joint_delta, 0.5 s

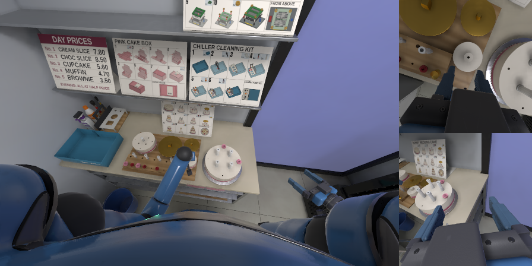R joints 78 -1 107 70 -111 -80, 331 -464 292, 81 42 -40, 46 -89 0, 94. L joints -22 -5 111 -9 -88 28, 452 102 163, 34 4 -94, 12 -99 0, 43. Torso joints 845. Base. Camera 102 5 940, 58 4 -82, 7 -100 0

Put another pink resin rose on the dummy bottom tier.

L692454518509531468500 B500500500
